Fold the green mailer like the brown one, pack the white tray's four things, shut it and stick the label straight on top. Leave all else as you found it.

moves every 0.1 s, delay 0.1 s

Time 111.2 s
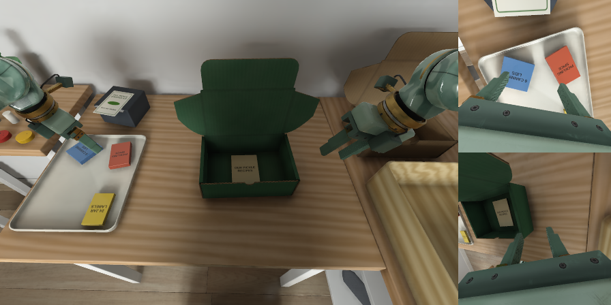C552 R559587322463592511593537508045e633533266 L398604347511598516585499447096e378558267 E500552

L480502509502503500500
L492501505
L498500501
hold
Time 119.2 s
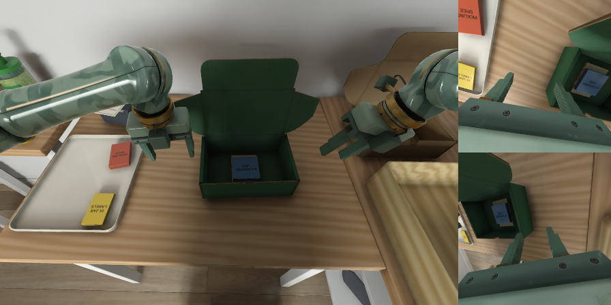C552 R559587322462592511593537508045e633533266 L461595327500600506599499514079e397551292 E500552

L437514513501495501500e463507467
L440514521504495502500e473508471
L445514528508496502500
L452513530509496502500
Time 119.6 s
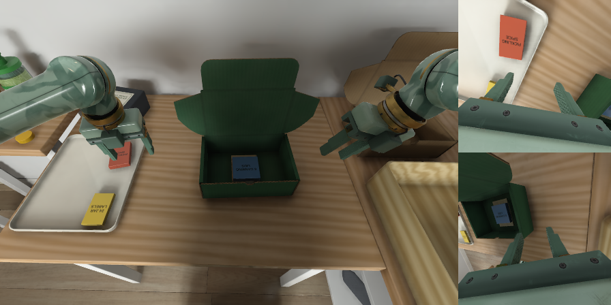C552 R559587322462592511593537508045e633533266 L435601335498599512598499521079e385555279 E500552

L459511528508496503500
L471508521506497502500
L483505513504499501500
L493502506
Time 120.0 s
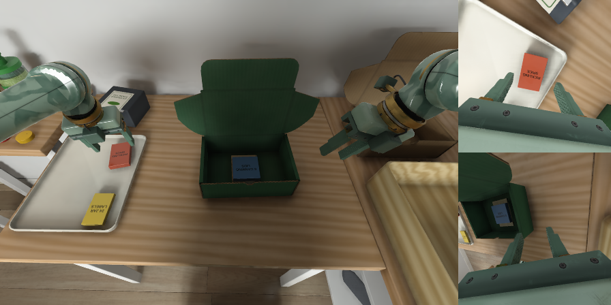C552 R559587322463592511593537508045e633533266 L422605344495598520597500525079e382557275 E500552

hold
L501499500
hold
hold
hold
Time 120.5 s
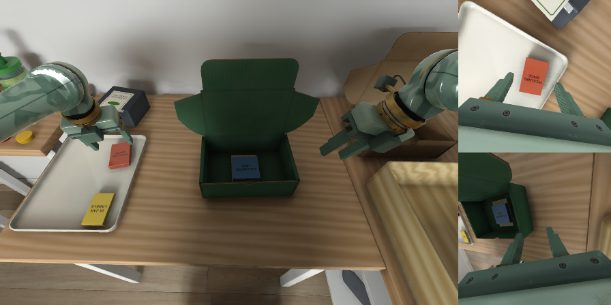C552 R559587322463592511593537508045e633533266 L422605345495598520597500525079e382557275 E500552

hold
L501500499
hold
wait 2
L499507500
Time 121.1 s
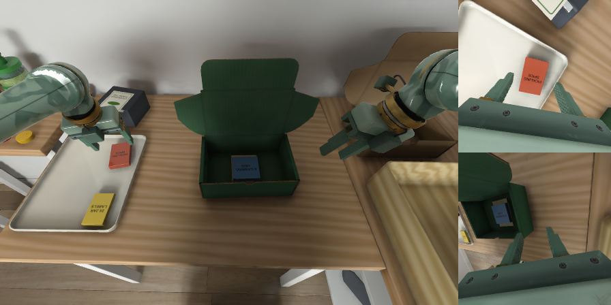C552 R559587322463592511593537508045e633533266 L422605344495598520597500525079e382557275 E500552

L499516500500500500489
L499522500
L499525500
L499521499501501500500
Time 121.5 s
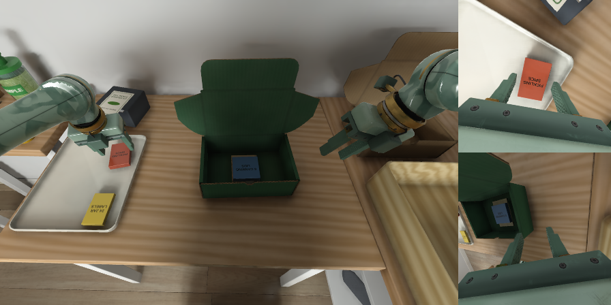C552 R559587322463592511593537508045e633533266 L421614345495598520597500525068e383561274 E500552

L500514499
L500507499
hold
hold
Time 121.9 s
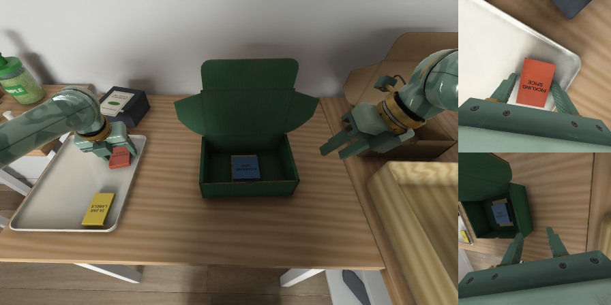C552 R559587322462592511593537508045e633533266 L421617345495598521597500524068e383562274 E500552

L500501500500500500497
L500500500
L500499500500499500497
hold
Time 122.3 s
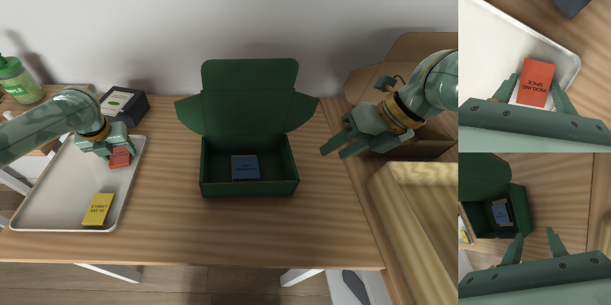C552 R559587322463592511593537508045e633533266 L421617345494598521597500524063e383562274 E500552

L500499500500500500497
hold
L500499500500500500497
hold
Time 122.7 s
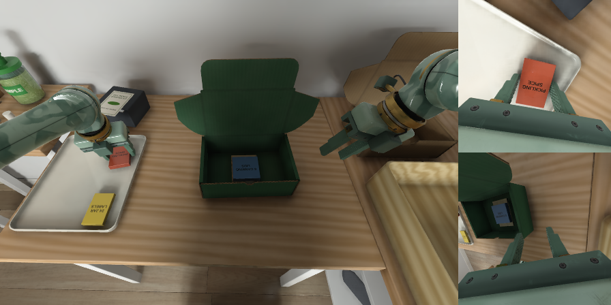C552 R559587322463592511593537508045e633533266 L421617345494598521597500524057e384562274 E500552

L500499499500500500497
hold
L500498499500500500497
L501493499
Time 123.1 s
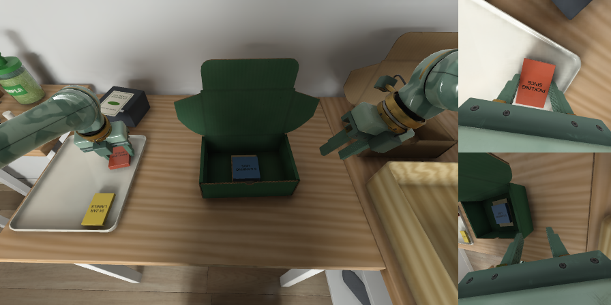C552 R559587322463592511593537508045e633533266 L421617345494598520597500524055e384562274 E500552

L504484497
L510472492499501500500
L519463486497502499500
L533467476494504498500
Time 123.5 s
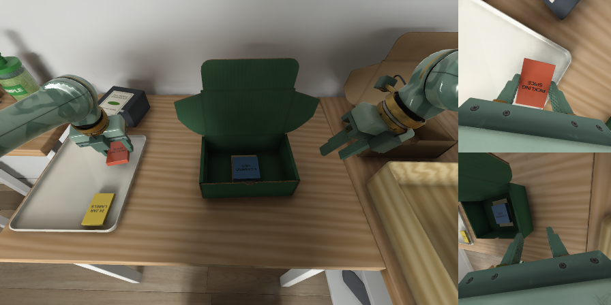C552 R559587322463592511593537508045e633533266 L426606341495598519597500523055e383558275 E500552

L547476467490506498500
L556482467490508498500
L560484472492508499500
L563485480495508499500
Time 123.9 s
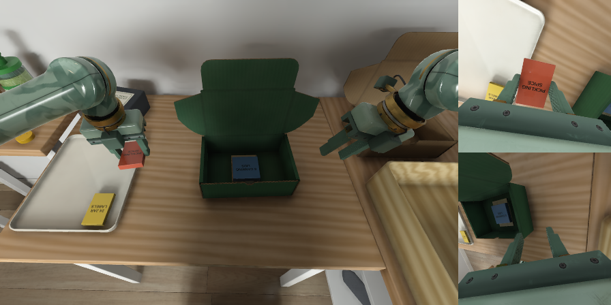C552 R559587322463592511593537508045e633533266 L448598329499600507599500513055e389553285 E500552

L566486489498508500500
L568489496501506500500e549496535
L568493500504504500500e553499530
L568497503506502500500e556500525
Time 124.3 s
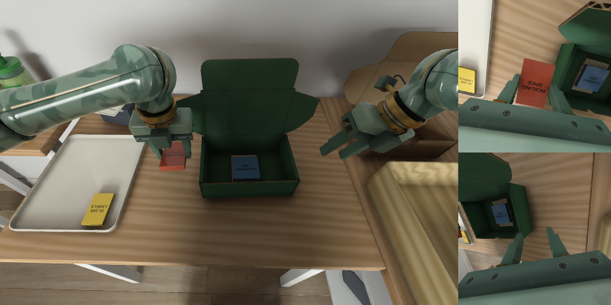C552 R559587322463592511593537508045e633533266 L477593326499600508600500504055e410550299 E500552

L567499505507501500500e558501520
L564504506508500499500e558505514
L559510508508500499500e554509507
L544523508506500499500e542519499
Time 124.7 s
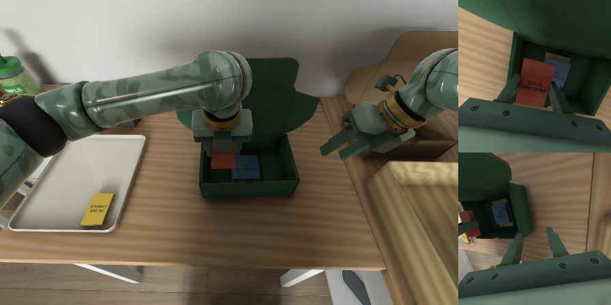C552 R559587322463592511593537508045e633533266 L504595329499598518600500504055e435551306 E500552

L528534507
L514534505
L507528504
L503521502
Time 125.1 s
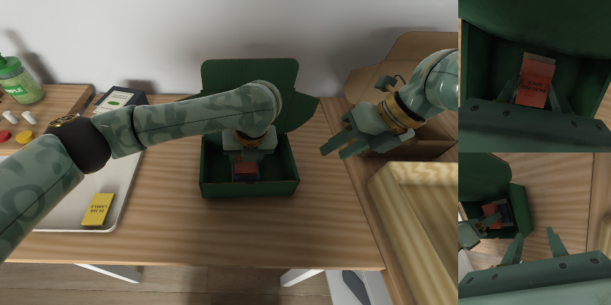C552 R559587322463592511593537508045e633533266 L513608332499598520600500504055e443561303 E500552

L500515500
L499508499
hold
hold
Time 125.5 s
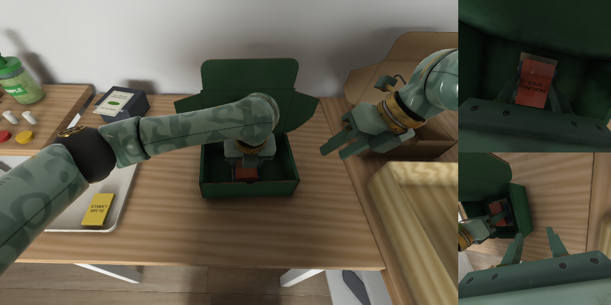C552 R559587322463592511593537508045e633533266 L513612332500598521600500504055e444563303 E500552

L500501500500500500514
L500500500
hold
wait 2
L497493499
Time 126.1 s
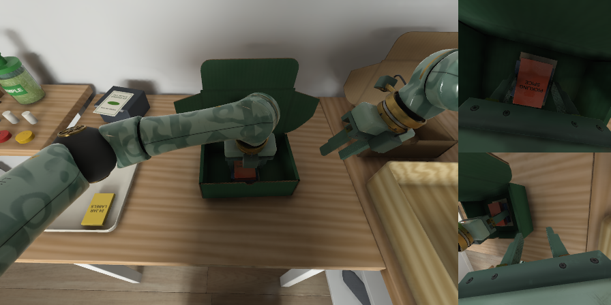C552 R559587322463592511593537508045e633533266 L513612332499598521600500504068e444563303 E500552

L495485498
L492471496
L487462494499500500505
L471463493497500500500
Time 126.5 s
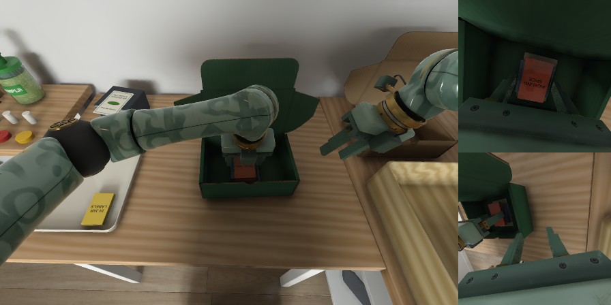C552 R559587322462592511593537508045e633533266 L510603331500598521600499504070e439556305 E500552

L454471492495500500500e457482500
L442483492493501500500e448491493
L438494492492501500500e445496487
L436499491491501501500e444499482
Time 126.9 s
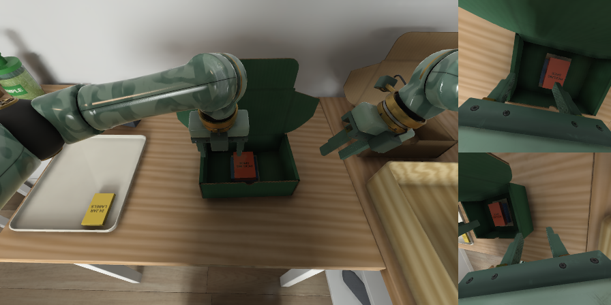C552 R559587322462592511593537508045e633533266 L490593328501599514600499503074e418551302 E500552

L436502489492501501500e445501476
L438506484495500500500e447503470
L440510479498500500500e448505463
L441512475e450507457
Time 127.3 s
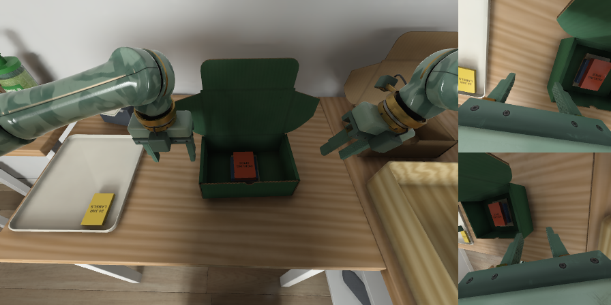C552 R559587322462592511593537508045e633533266 L464595322501600506600499502074e395553289 E500552

L442513474499501501500
L442515473
L443514474
L449513476500500500500
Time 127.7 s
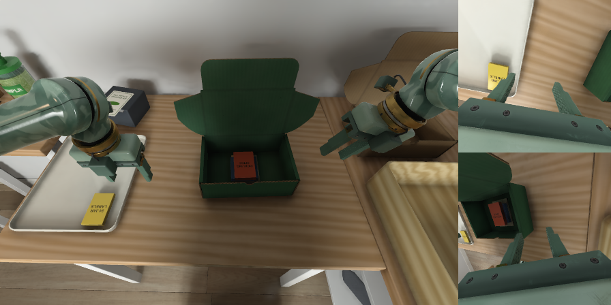C552 R559587322462592511593537508045e633533266 L439601311500600505600500501074e376553267 E500552

L457511479500501500500
L469507485
L481504491
L492502496
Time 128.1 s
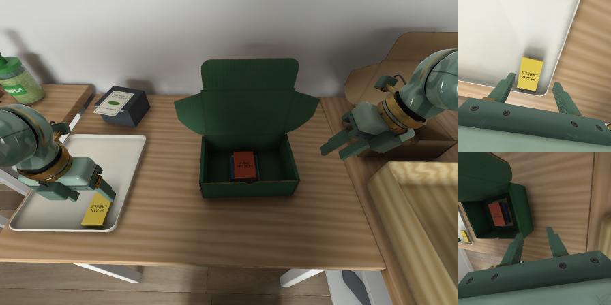C552 R559587322462592511593537508045e633533266 L423605304500600506600500500074e368547252 E500552

L498500499
hold
hold
L500504500
L500510499500500500490
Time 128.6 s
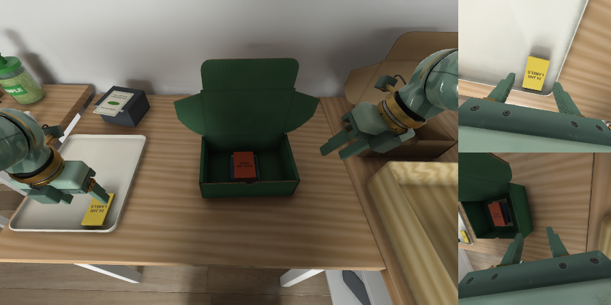C552 R559587322463592511593537508045e633533266 L421605303500600505600500500074e368547251 E500552

L501516499
L501520499
L501520500
L500517500
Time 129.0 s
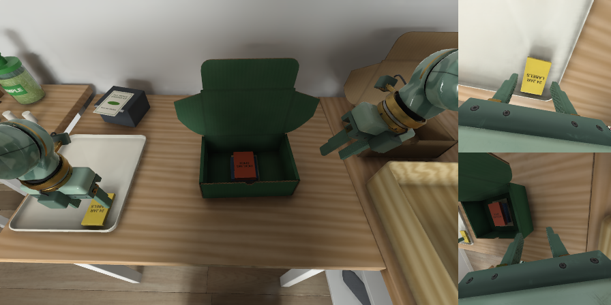C552 R559587322463592511593537508045e633533266 L422613303500600505600500500064e369550252 E500552

L500513499
L500509499501500500500
L500505500
hold
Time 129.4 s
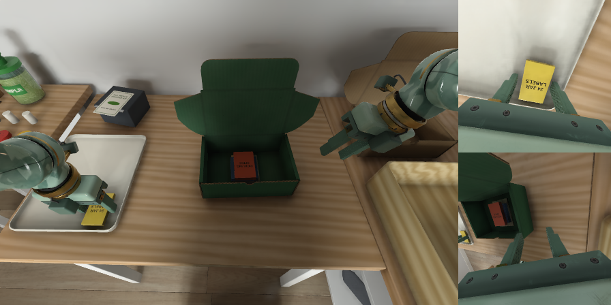C552 R559587322463592511593537508045e633533266 L422618303500600506600500500064e369552252 E500552

hold
hold
L500500500500500499497
L500499500
hold
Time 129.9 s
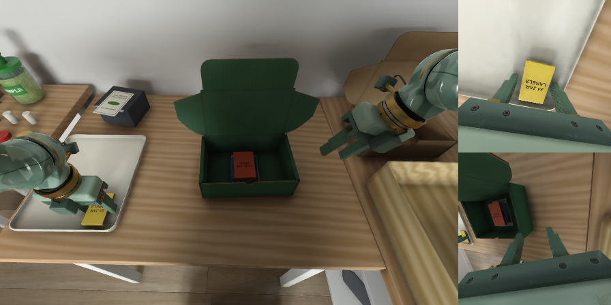C552 R559587322463592511593537508045e633533266 L421618303500600505600500500061e369552252 E500552

L501499499500500500497
hold
L500499500500500500497
hold
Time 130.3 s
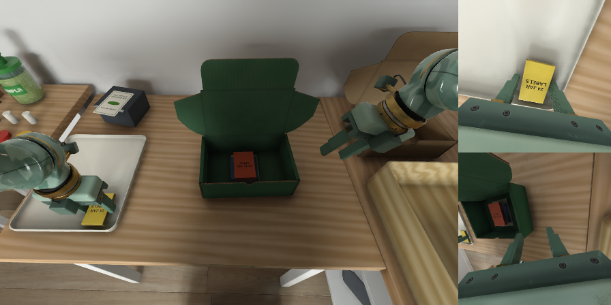C552 R559587322463592511593537508045e633533266 L422617303500600505600500500055e369552252 E500552

L500499500500500500497
hold
L500500499500500500497
L500500499
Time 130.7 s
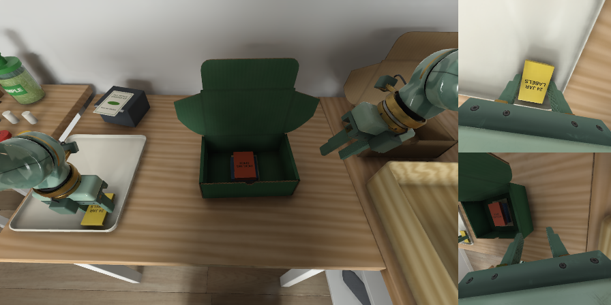C552 R559587322463592511593537508045e633533266 L422617303500600505600500500050e369552252 E500552

L501497500500500500497
L502490501
L506480503
L513468506
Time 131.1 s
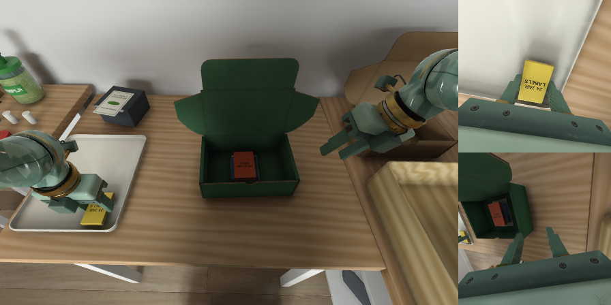C552 R559587322463592511593537508045e633533266 L422614303500600505600500500049e369551253 E500552

L525465511
L542472518500499500500
L554480524
L558483526500499500500
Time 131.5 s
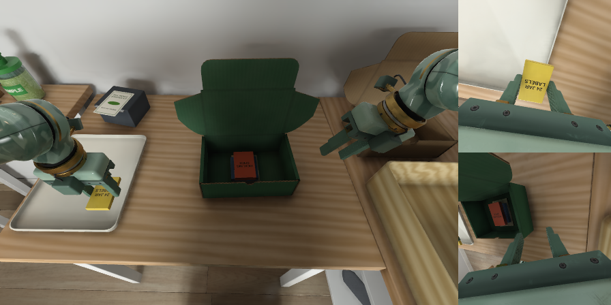C552 R559587322463592511593537508045e633533266 L436602310500600506600500501049e378554271 E500552

L559484526500499500500
L559485526500499500500
L560486524500499500500
L562489520e555495538
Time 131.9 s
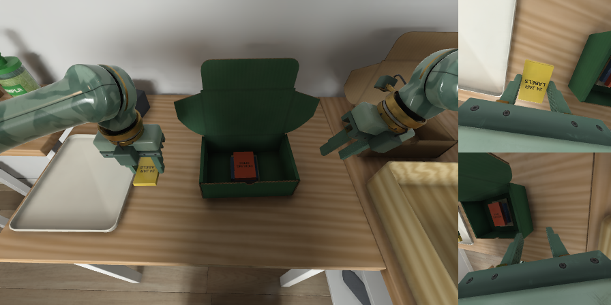C552 R559587322463592511593537508045e633533266 L462595321500600505600500502049e399551293 E500552

L563493515501499499500e557498531
L564498511e558499524
L565500508e560500519
L564503507e561502513
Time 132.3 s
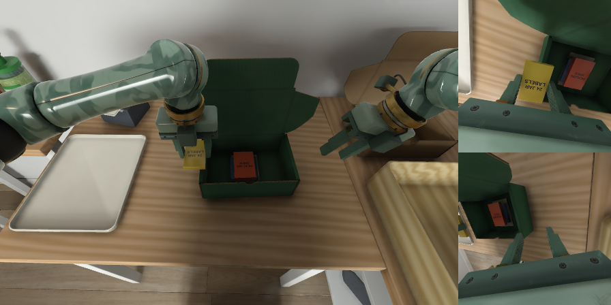C552 R559587322463592511593537508045e633533266 L489593327499600505600500504049e425550305 E500552

L556510508e555508506
L542523509501500499500
L526531507
L513530505
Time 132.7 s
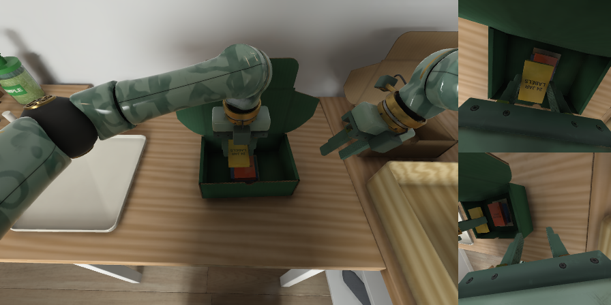C552 R559587322463592511593537508045e632533266 L511599331499600505600501504049e444555305 E500552

L505524503
L501518501
L500512500
L500506500
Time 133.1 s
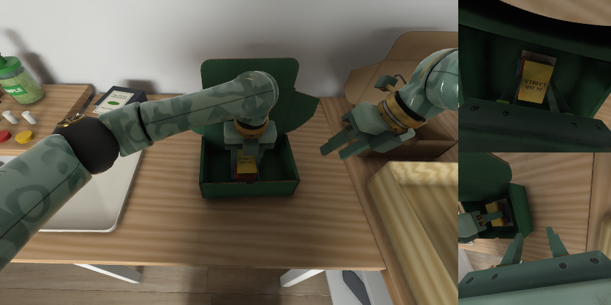C552 R559587322463592511593537508045e633533266 L513608332500600505600500504049e446560304 E500552

hold
hold
L499501500500500500515
L499500500
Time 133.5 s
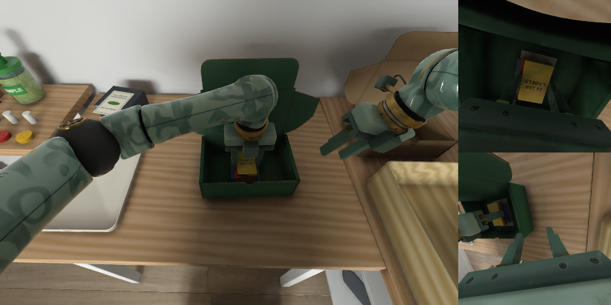C552 R559587322463592511593537508045e633533266 L513609332500600505600500504051e446560304 E500552

hold
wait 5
L499499500
hold
hold
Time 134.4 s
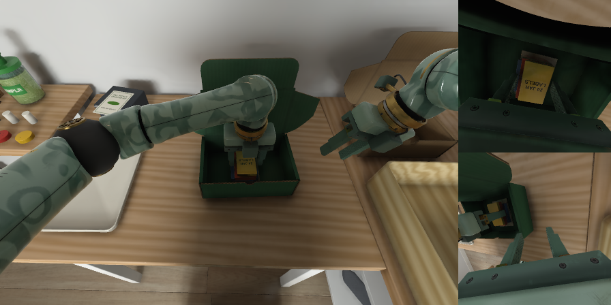C552 R559587322463592511593537508045e633533266 L513609332500600505600500504064e446560304 E500552

hold
R500498499 L500498500
R500493499e500498499 L500493500e499489500
R500486499e499494498 L500486499501500500500e499477499
R499480499501500500500e498489497 L499480499e499469497
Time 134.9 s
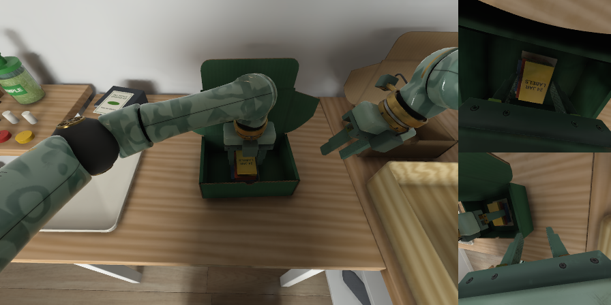C552 R559586322462592511593537508045e633533266 L513608333500600506600500504064e445556304 E500552

R499475499e498485497 L499476499e500466496
R500473500e498482497 L500473500e501466496
R501477499e498482497 L500476499e502471495
R500478499e498482497 L500477499e502473495
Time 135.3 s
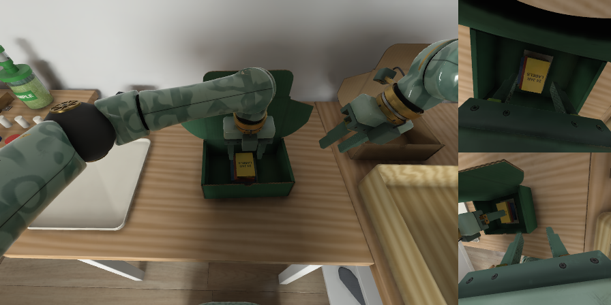C552 R559585326462592512593537508045e632535269 L513607337500600506600500504064e446552307 E500552

R500479500e498483498 L500480499e502475495
R500480500e498483498 L500480500e502476495
R500481500e498483498 L500481500e502478495
R500482499e498484498 L500482500e502479495
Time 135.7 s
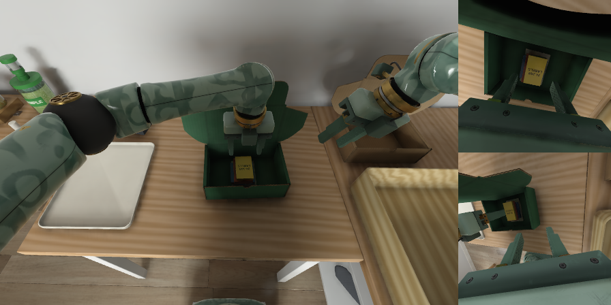C552 R559585330462592512593537509045e631536271 L513606340500600506600500503064e447550308 E500552

R500481499e498484498 L500482499e502479495
R500481500e498483499 L500480499e502478495
R499481500e497483499 L499481500e502479495
R499481500e498483499 L499481500e502479495
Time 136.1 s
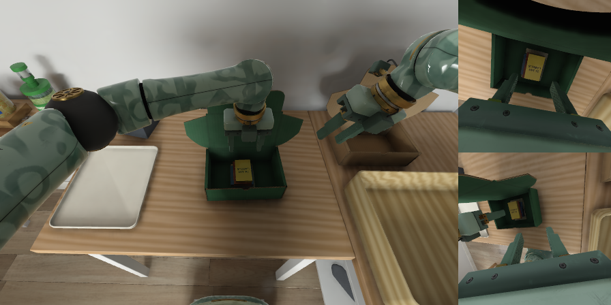C552 R559585333462592512593537509045e630537273 L513607343500600506600500504064e448549309 E500552

R500481500e498483498 L500481500e502479495
R501480500e498483498 L500480499e502478495
R500482499e498484499 L500482499e503479495
R500487499e498487499 L500487500e503483495
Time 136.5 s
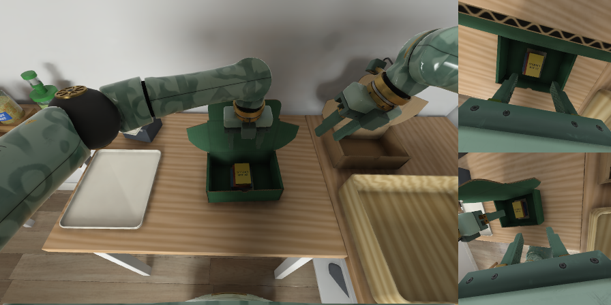C552 R559586335462592512593537508045e629539275 L513608346500600506600500504064e449549309 E500552

R500494500499500500500
hold
hold
hold
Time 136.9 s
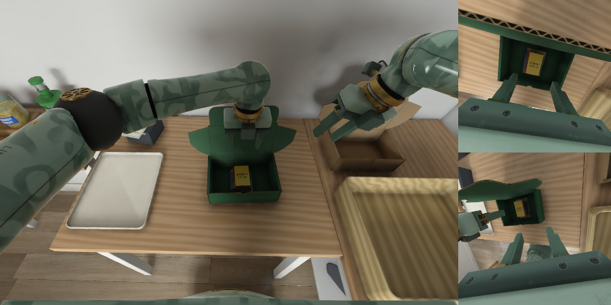C552 R559588336462592511593537508045e628541276 L513610347500600506600500504064e449551309 E500552

hold
R497498499503496501500 L496500497501504500460
R495497499506491502500 L491503494502510500460
R492495499509485503500 L483506490503517500460
